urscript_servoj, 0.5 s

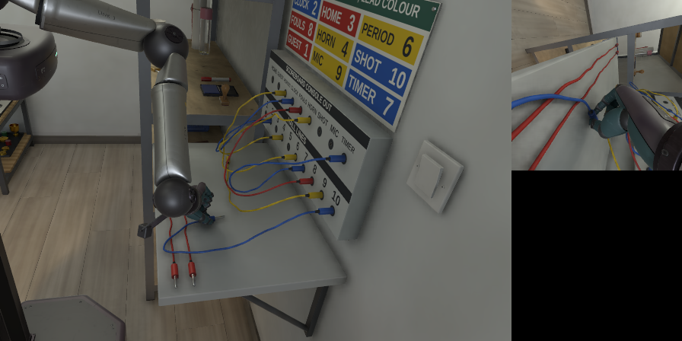R joints -9 107 -50 85 -48 -99 -32, 491 -82 14, 63 13 -76, -20 98 0, 0, tips 15 37 124, 16 59 126, 7 44 68, -10 40 60, -21 40 54. Torso joints 942. Base. Camera 350 -807 607, 28 81 -51, 96 -25 13
servoj([-0.1539, 1.8712, -0.8766, 1.4875, -0.8432, -1.7217, -0.5538])
rq_move(255)
set_thumb([0.015, 0.037, 0.124])
set_index([0.016, 0.059, 0.126])
set_middle([0.007, 0.044, 0.068])
set_ring([-0.010, 0.040, 0.060])
set_little([-0.021, 0.040, 0.054])
set_torso([0.942])
set_base([0.000, 0.000, 0.0000])

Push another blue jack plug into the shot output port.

servoj([-0.2259, 1.7676, -0.9340, 1.6478, -0.9006, -1.7461, -0.5266])
set_thumb([0.017, 0.056, 0.116])
set_index([0.020, 0.037, 0.116])
set_middle([0.007, 0.044, 0.063])
set_ring([-0.010, 0.041, 0.056])
set_little([-0.021, 0.042, 0.051])
set_base([0.000, 0.000, 0.0005])
